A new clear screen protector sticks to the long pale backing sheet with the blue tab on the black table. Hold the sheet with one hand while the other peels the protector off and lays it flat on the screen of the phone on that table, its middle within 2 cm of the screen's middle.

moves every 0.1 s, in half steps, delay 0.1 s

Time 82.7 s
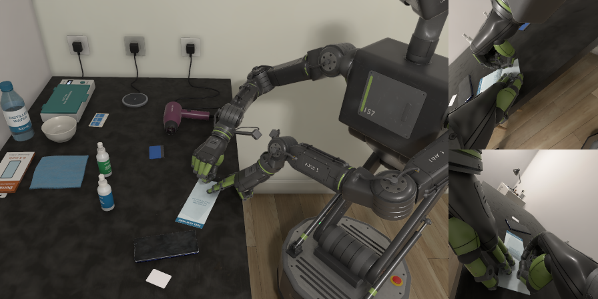C538 R492694459481591464456459420000t517539607i519553609m506544574r490541566l478539559e539663566 L525705456514599504599486495039t555396574i527349587m506335584r490462559l476463555e597645400

Rt501505496i502493496m500500499r500500499
Rt502511493i503487492m500500497r500500497l501500498
Rt502515489i503483488
R499500498i503485489m500500497r500500497l501500497
Rt502516489i503485489m500500497r500500497
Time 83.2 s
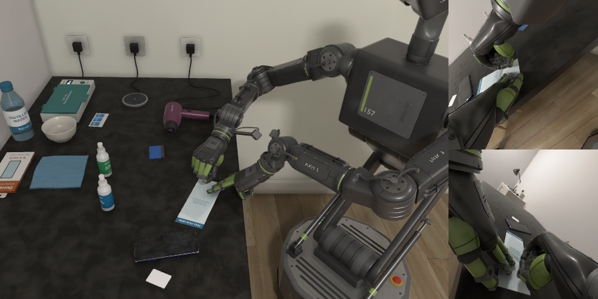C538 R492694459481591464456459420000t518540606i519551608m506545571r490540563l479539557e539663566 L525705456514599504599486495039t555396574i527349587m506335584r490462559l476463555e597645400

Rm500500497l500500498
Rm500500497r500500497l500500498
Rm500500497l500501498
hold
Rm500500497r500501498l500501498
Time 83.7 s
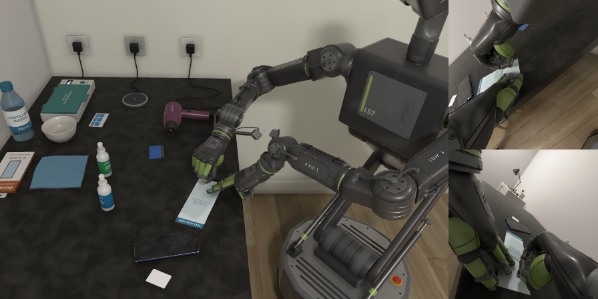C538 R492694459481591464456459420000t518540607i519551608m506546567r490540559l479540554e539663566 L525705456514599504599486495039t555396574i527349587m506335584r490462559l476463555e597645400

hold
R497496495502500499500
R494486490503500498500m500499498r499501498l500501499
R491474484505498497500
R489460481505498497500
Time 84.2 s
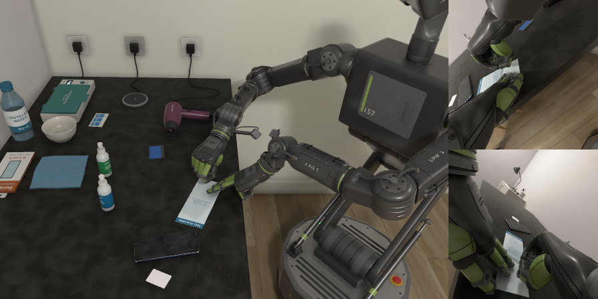C538 R491692457482592466456462419000t518540607i519550608m506545564r490542556l478542551e537663563 L525705456514599504599486495039t555396574i527350587m506335585r490462559l476463555e597645400

R491448480
R490442478498500501500
R490436483493500504500
R492430486488500507500
R494430490486500508500
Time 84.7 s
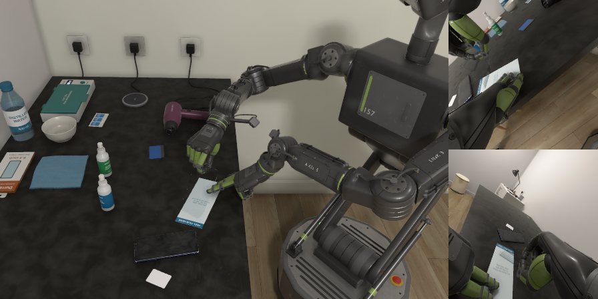C538 R489675453480591463457458420000t518540607i520550607m506545563r490542556l478542551e532660559 L525705456514599504599486494039t555396574i527349587m507335584r490462559l476463555e597645400

R498432492486500508500
R497440495486500508500
R497456495490500506500
R498476497495500503500
R498490497
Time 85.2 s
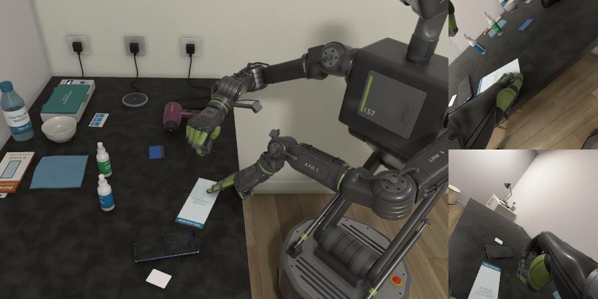C538 R488661451475585454460447425000t518540607i520550607m506545563r490542556l478542551e531658560 L525705456514599504599486495039t555396574i527349587m507335584r490462559l476463555e597645400

hold
Rt502516489i503487491m500500499r500501500
hold
hold
R497500495500502500500 L505504493
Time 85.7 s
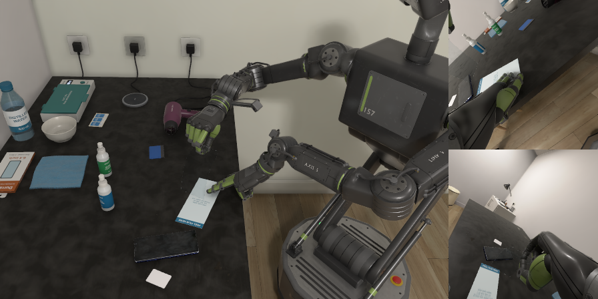C538 R488661451475585454460447425000t518540607i519550607m506545562r490543556l478542551e531658559 L525705456514599504599486495039t555396574i527349587m507335584r490462559l476463555e597645400

R494498490498504501500 L501480493
R491496484498508501500 L500458496i499506507
R491494480500510500500 L503440494i499502502m498507510
R487490473500514500500 L520430478500494496500i500501501m499504505e500458479
R483486466498518501500 L541430459498490505500
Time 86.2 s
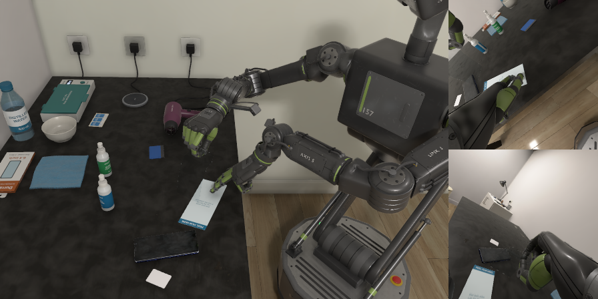C538 R484660447471585455454447429000t518540607i519550607m506545562r490543556l478542551e530662552 L526692454522598503598478497030t555396574i527356596m505346601r490462559l476463555e595638399

R480486456498522501500 L561446441499488510500
R475486450498526501500 L571464433500486512500
R468484442497530502500 L572472428498486513500
R463484438497532502500 L572474428498486513500
R464488440498532501500 L571474431499486514500e579490436
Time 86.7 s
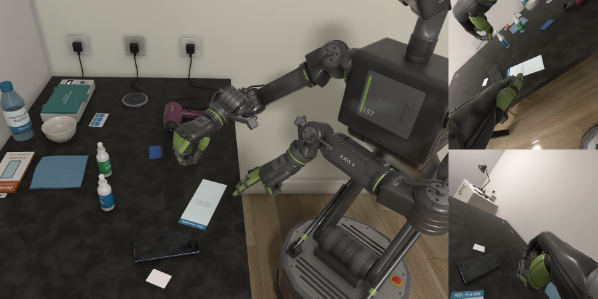C538 R475657433460584462438445444000t518540607i519550607m506545562r490543556l478542551e528669528 L543682436509600503599491510030t555396574i527357597m505346602r490462559l476463555e613635378

R465494442498534501500 L574474431499486514500e587486438
R468500442497534502500 L576472430498486513500
R469506444497534502500 L575470429498486513500
R470508446497534502500 L573472430499486514500
R471510448497534502500 L570474432499486514500
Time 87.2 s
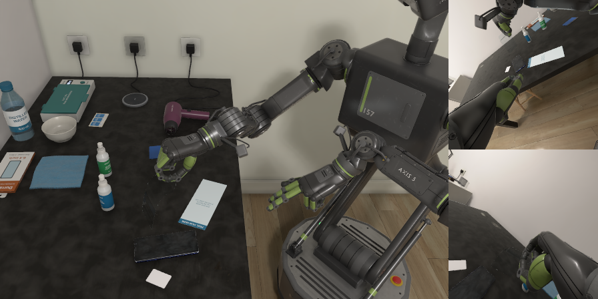C538 R465658418450583474424444468000t518540607i519550607m506545562r490543556l478542551e531669502 L562675416494600502597505524030t555396574i527357597m505346602r490462559l476463555e640632363

R471510452498532501500 L563478440498486513500
R474510457498528501500 L552482450499488510500e590484484
R476506465498524501500 L538486465498492505500e568486490
R480506472498520501500 L524488477497496504500
R487504480498514501500 L512494489
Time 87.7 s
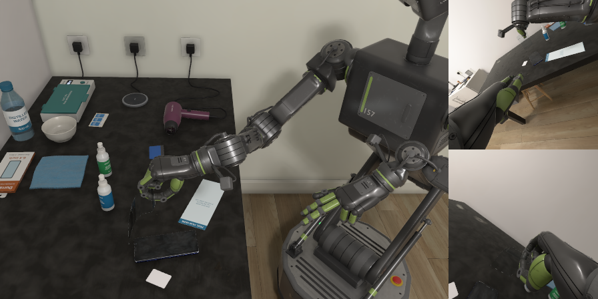C538 R458660406445582486418443489000t518540607i519550607m506545562r490543556l478542551e535661483 L575670403485599499594514532030t555396574i527357597m505346602r490462559l476463555e661630360

R491502489498508501500 L503498498
R495500496
R498500501500502500500t503517488
hold
hold
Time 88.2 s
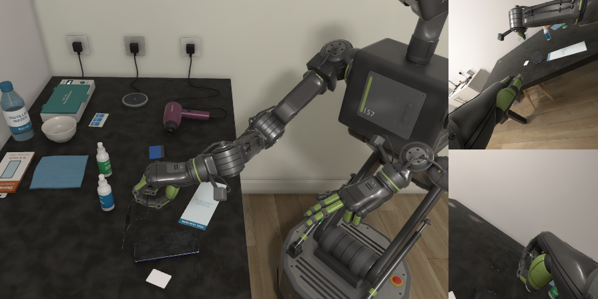C538 R457661404444582488418443493000t518540607i519550607m506545562r490543556l478542551e535658479 L575670403486599499594514532030t555396574i527357597m505346602r490462559l476463555e662630360

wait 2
R500496504 L499498503
R501496506 L498498505
hold
L499498503
hold
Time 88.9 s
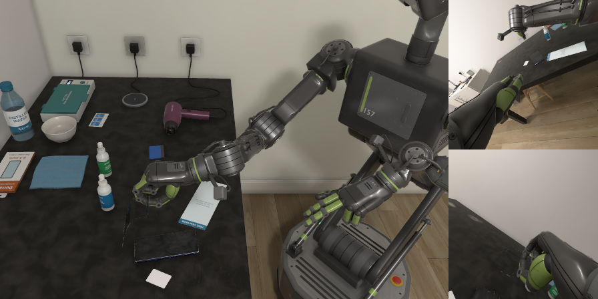C538 R457661405444582488418443492000t518540607i519550607m506545562r490543556l478542551e535659480 L575670403486599499594514532030t555396574i527357597m505346602r490462559l476463555e662630360

hold
R507504505501498502500
R516514507501494502500
R524524510501490502500
R528530510501488502500
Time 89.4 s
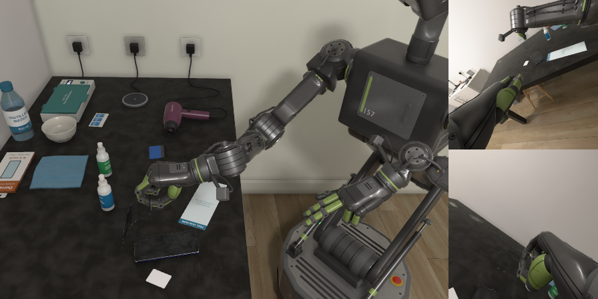C538 R459663406444582487419442490000t518540607i519550607m506545562r490543556l478542551e536663483 L575670403486599499594514532030t555396574i527357597m505346602r490462559l476463555e661630360

R523536508e503526526
R515540506
R508536502
R506528503
R517522506
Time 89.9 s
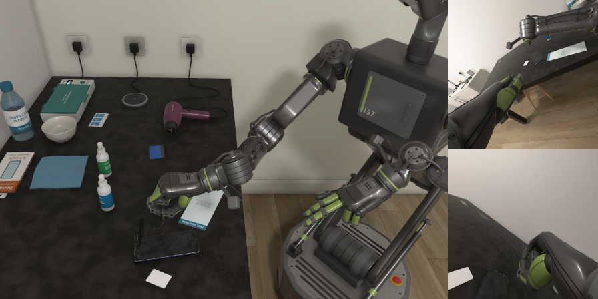C538 R464673407444581485420442486000t518540607i519550607m506545562r490543556l478542551e538669487 L575670403486599499594514532030t555396574i527357597m505346602r490462559l476463555e661630360

R530520509
R534520508501500497500i503488492
R533522509502500495500
R530526509503500489500
R526526506503498485500
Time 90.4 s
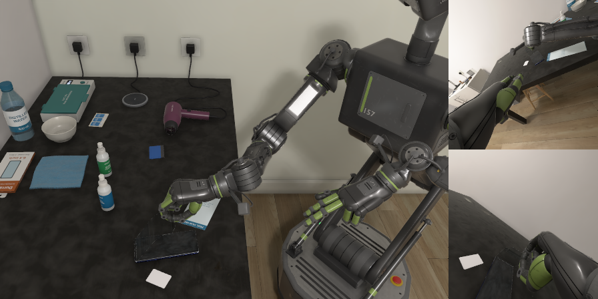C538 R472680409446583485418444485000t518540607i519550607m506545562r490543556l478542551e541674490 L575670403486599499594514532030t555396574i527357597m505346602r490462559l476463555e661630360

R519526505503500477500
R515528506506500474500
R509528504507500471500
R506526503506500469500
R504524503506500469500
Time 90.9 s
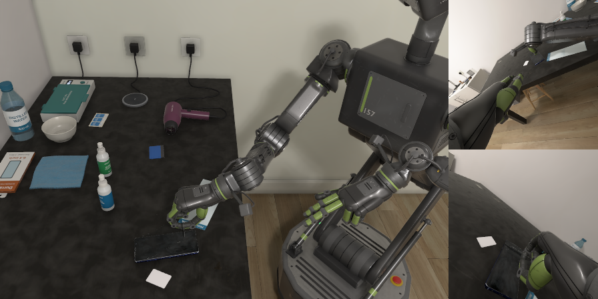C538 R476688410467594490408465483000t518540607i519550607m506545562r490543556l478542551e542673487 L575670403486599499594514532030t555396574i527357597m505346602r490462559l476463555e661630360

R504524503508500468500
R501520502507500471500
R499518503506500474500
R499514503505500476500
R498510501504500482500
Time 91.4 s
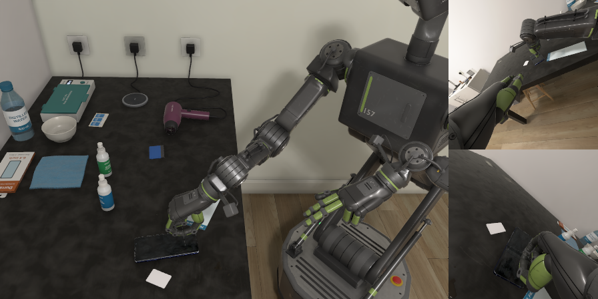C538 R478695410494600496402493482000t518540607i519550607m506545562r490543556l478542551e541667482 L575670403486599499594514532030t555396574i527357597m505346602r490462559l476463555e661630360

R498504501501500490500
hold
hold
Rt502513491i502491495
R502500503t501505497i501497498
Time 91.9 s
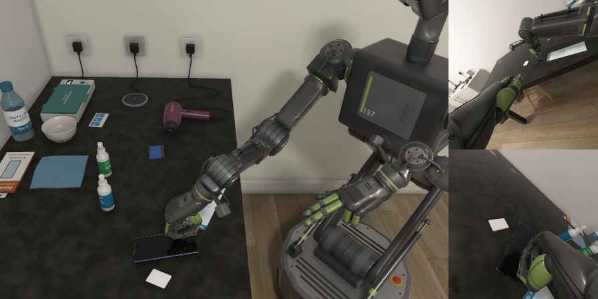C538 R478696410500600497402500482000t518540607i519550607m506545562r490543556l478542551e540666481 L575670403486599499594514532030t555396574i527357597m505346602r490462559l476463555e661630360

R505502504t500499500i500501500
R506504503t500497500i500503501
R506504503t500494500i499505500
R504504503t500489501i498512500m500499505r500499502l501498502
R504502503t500489501i498512500m500498507r500498506l500499503
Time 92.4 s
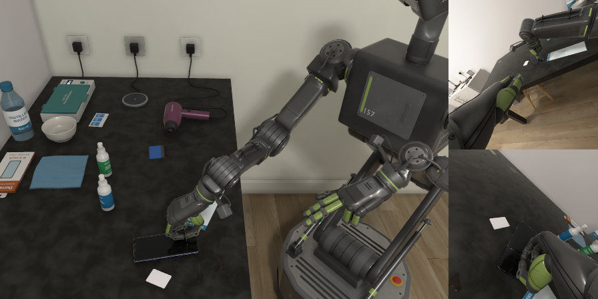C538 R479698410500600497402500482000t518536607i519555608m506545562r490543556l478542551e541667481 L575670403486599499594514532030t555396574i527357597m505346602r490462559l476463555e661630360

R504500503t499491501i498510500m500499508r500498506l500498506
R504498503t499495499m500500506r500500502
R504498503501500497500t500503498i500497499m500500505r500500504l501499504
R504500503502500495500t501510496i502490497m500500501r500500502l501500501
R504500503501500493500t502516494i503485494m500500497r500500499l501501498
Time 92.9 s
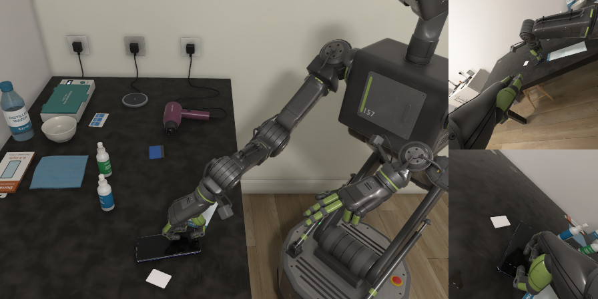C538 R480698410502600497402501482010t517528606i518564607m506543573r490541564l478539558e541667481 L575670403486599499594514532030t555396574i527357597m505346602r490462559l476463555e661630360

R501502502501500490500t502515493i503486493
R501502502501500490500t501508497i501494497m500500497r500500497
R501504502502500492500t500504499i499499502m500500497r500501497l500500498
R499508503502500495500t500502500i499501503m500500497l500500498
R498508501t500501500i499502503m500500497r500501497l500501498
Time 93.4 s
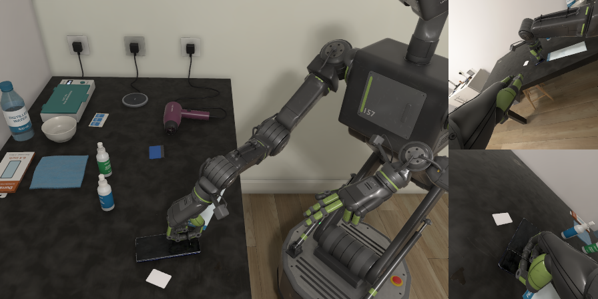C538 R481700410509600499402509481000t518538604i520552604m506544568r490541560l479540555e540665479 L575670403486599499594514532030t555396574i527357597m505346602r490462559l476463555e662630360

R499508503t499499500i499503502m500500497r500501497l500501498
R499506503t500499500i499504502m500500497l500501498
R499508503t500499501i499504503m500500499r499500500l500500499
R501496502t500498500i499505503m500500502r500499502l501499501
Rt500500501i499502503m500500503r500499503l501499503
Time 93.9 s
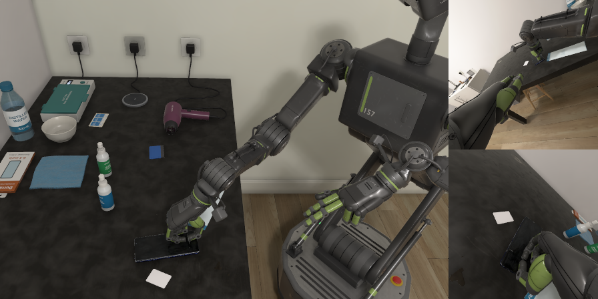C538 R480701410509600499402509482000t518536606i519554604m506544565r490542557l478541552e540665479 L575670403486599499594514532030t555396574i527357597m505346602r490462559l476463555e661630360

Rm500500503r500499503
Rm500500503r500500503
R502500503t500502499l500500501
hold
R499502503t500501499i500501501l500500501
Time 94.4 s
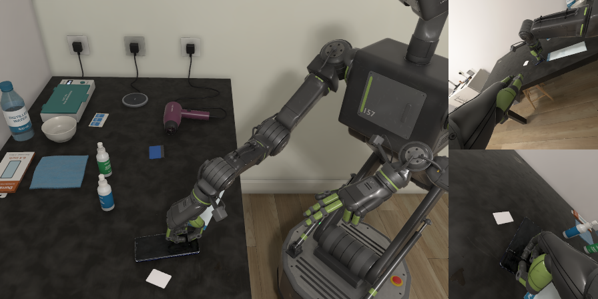C538 R480700410510600499402509482000t518536607i519555606m506544569r490541562l479540556e540665479 L575670403486599499594514532030t555396574i527357597m505346602r490462559l476463555e661630360

R499506503t499495500i499509502m500500502r500500502l500500501
R501508502t498486501i497518502m500499504l500500502
R502508503501500497500t499483501r500500502
Rt498486500i497519502m500500502r500500502l500500502
R503508505t497488499i497518502m500501502
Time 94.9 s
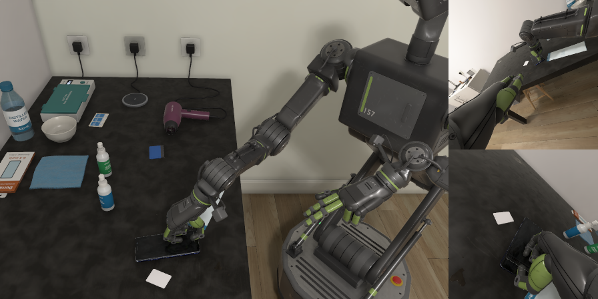C538 R480701410510600499402509481017t516523608i518566605m506543573r490541564l478540558e540665479 L575670403486599499594514532030t555396574i527357597m505346602r490462559l476463555e661630360

R506508506t497491498i497517502r500499501
Rt498492498i498513502m500500501r500499501l501499501
R505508504t500493498i498511503
Rt501498499i499504503
R505508504t502504499i500496502m500500497r500500498l500500498
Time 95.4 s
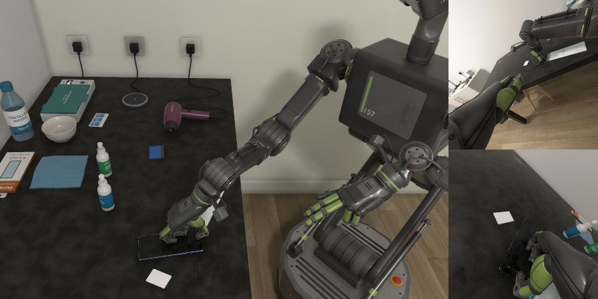C538 R481701410509600498402509482032t514514607i516580605m506544575r490540566l479539560e541665479 L575670403486599499594514532030t555396574i527357597m505346602r490462559l476463555e661630360

R506508506t502506499i500494502r500500497
R506510506m500500497r500500497l501500497
Ri500498502m500500497r500500497
R506508503m500500497r500500497l501501498
Rm500500497r500501498l500501498
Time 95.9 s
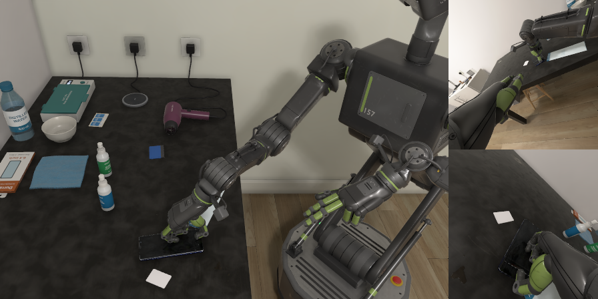C538 R481701410509600498402509481024t516520606i517574605m506544570r490540562l479539556e541666480 L575670403486599499594514532030t555396574i527357597m505346602r490462559l476463555e661630360

R506510503m500500499l500501499
Rm500500501r500501501l500500501
Rm500500502r500500502
R505510504m500500502r500500502l500499502
Rm500500502r500500502
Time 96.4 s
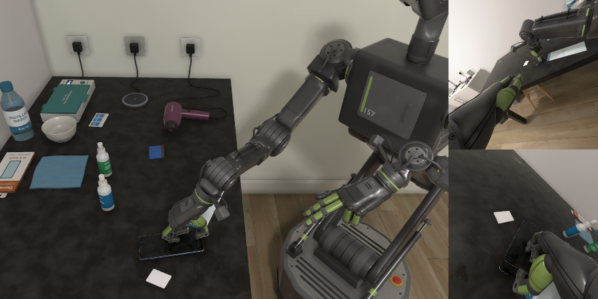C538 R481701410509600498402509482023t516520606i517573606m506544570r490541562l479540556e541666480 L575670403486599499594514532030t555396574i527357597m505346602r490462559l476463555e661630360

Rm500500502l500500502
R505510504m500500502r500500502l500500501
Rt501499500i500501502
R506510503t500497503i499503505m500500501l500500501
R507508505t499494505i499507507m500500502r500499501
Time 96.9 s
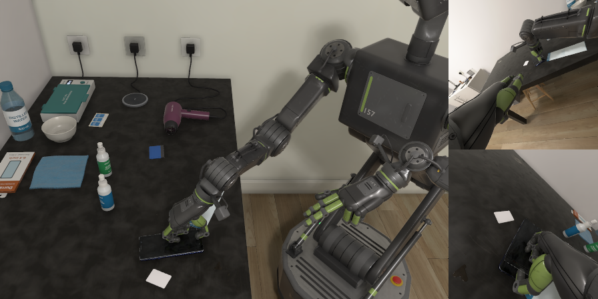C538 R482700411509600498402509482024t516520606i517574606m506544572r490541565l478539558e541666480 L575670403486599499594514532030t555396574i527357597m505346602r490462559l476463555e661630360

R509510504t498493505i499506506r500499501l500500501
R507512505t498493504i498510507
R510512506t498492503i498512507
Rt498491502i498514507
Rt500495501i498514506
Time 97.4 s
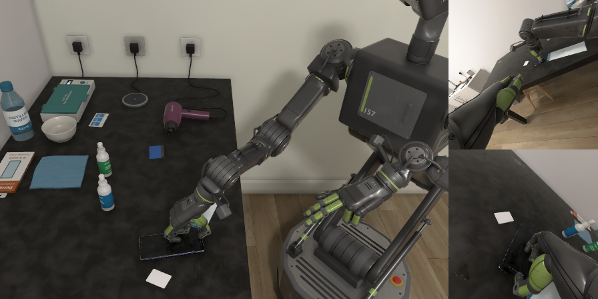C538 R483699410509600498402508481033t514512613i516576611m506544574r491540566l478539559e541667480 L575670403486599499594514532030t555396574i527357597m505346602r490462559l476463555e661630360

Rt501500500i498514505
Ri498514504
R501524506t501502499i498514503
R501524506i499514503
R501518506i499514503
R499512507
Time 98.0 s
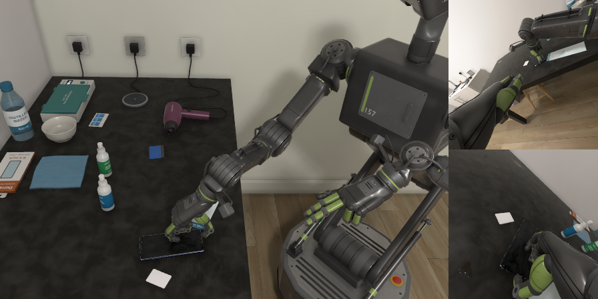C538 R483698410508600498402507481037t515511613i515583614m506544574r491540566l478539559e541667480 L575670403485599499594514532030t555396574i527357597m505346602r490462559l476463555e661630360

R499506507
R501498506
R500486504i499504501
R501472506500500500500i499500500
R501454511498498508500i500493498
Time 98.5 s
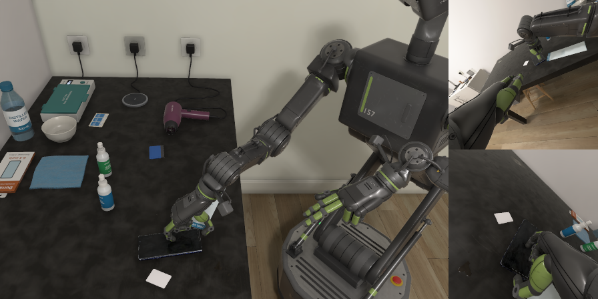C538 R483696411510600499402509482043t515511613i514594617m506544574r491540566l478539559e541666480 L574670403486599499594514532030t555396574i527357597m505346602r490462559l476463555e661630360

R500448516495494516500i501491498
R498452522495492524500i501492498e485514538
R496458525495492528500e475514553
R498462526493492529500e477514554
R500462525492492527500e486516549
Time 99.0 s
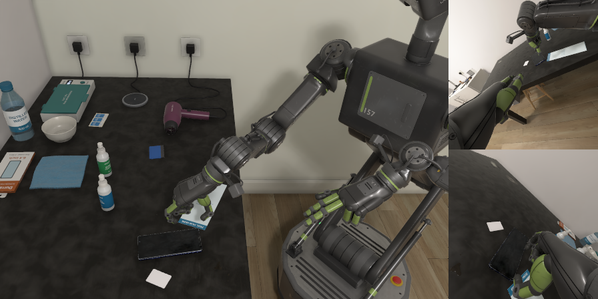C538 R482684416490599495404489476037t515511613i515583614m506544574r491540566l478539559e536670491 L575670403486599499594514532030t555396574i527357597m505346602r490462559l476463555e662630360

R499460523492492527500
R497460524493490529500
R497460524495490528500
R497462524494492526500
R498468522493494524500
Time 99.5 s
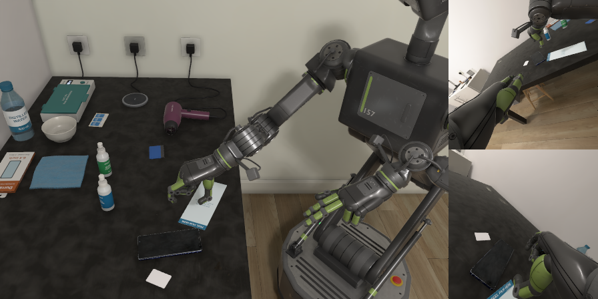C538 R480673421465593487413462469037t515511613i515583614m506544574r491540566l478539559e535674503 L575670403486599499594514532030t555396574i527357597m505346602r490462559l476463555e662630360

R498474517495494519500
R500480512496496514500
R500488509498498508500
hold
R501496502
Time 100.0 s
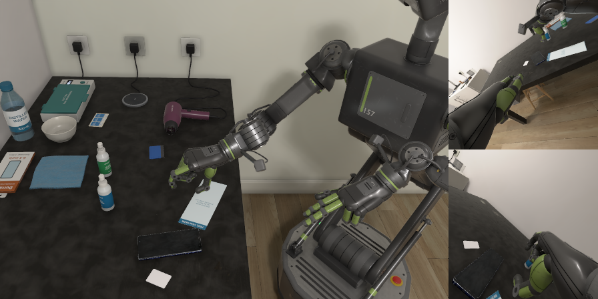C538 R480668425453586482420449468037t515511613i515583614m506544574r491540566l478539559e534675508 L575670403486599499594514532030t555396574i527357597m505346602r490462559l476463555e661630360

hold
hold
hold
hold
hold
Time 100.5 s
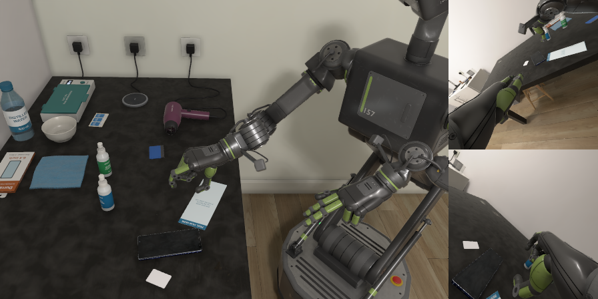C538 R480667424453586482420450468037t515511613i515583614m506544574r491540566l478539559e534675508 L575670403486599499594514532030t555396574i527357597m505346602r490462559l476463555e661630360

hold
hold
hold
hold
hold
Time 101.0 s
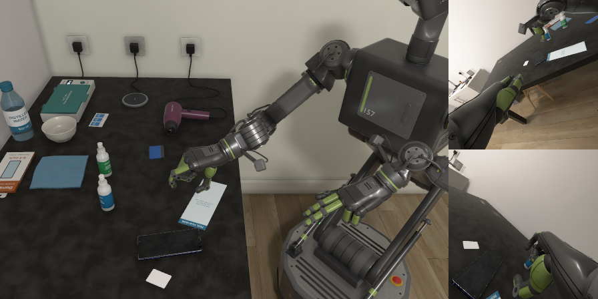C538 R480667424453586482420450468037t515511613i515583614m506544574r491540566l478539559e534675508 L575670403486599499594514532030t555396574i527357597m505346602r490462559l476463555e661630360

done
